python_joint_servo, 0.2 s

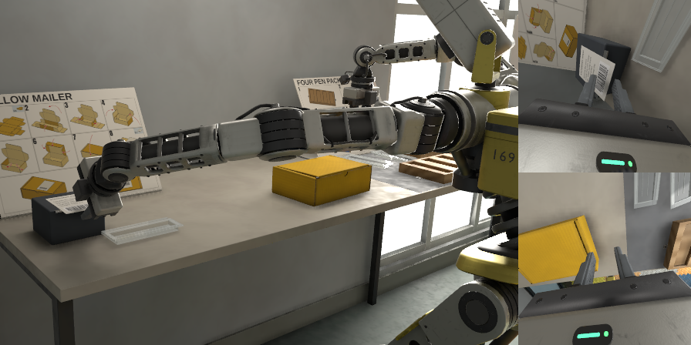R joints 120 29 -118 84 -63 81 44, 501 -154 162, 1 0 -100, 4 -100 0, 35. L joints 101 80 -124 43 -22 43 -158, 489 702 85, 79 -2 -62, -62 1 -79, 30. Torso joints 304. Base. Camera -599 1174 474, 73 -63 -26, -65 -76 4
right.servo_j([2.093, 0.498, -2.061, 1.459, -1.097, 1.416, 0.775])
right.gripper.move(0.035)
left.servo_j([1.757, 1.393, -2.165, 0.759, -0.386, 0.745, -2.758])
left.gripper.move(0.030)
torso.move(0.304)
base.move(0.000, 0.000, 0.000)

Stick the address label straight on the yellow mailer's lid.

right.servo_j([2.092, 0.497, -2.061, 1.457, -1.097, 1.417, 0.774])
left.servo_j([1.737, 1.362, -2.160, 0.718, -0.367, 0.758, -2.761])
left.gripper.move(0.015)
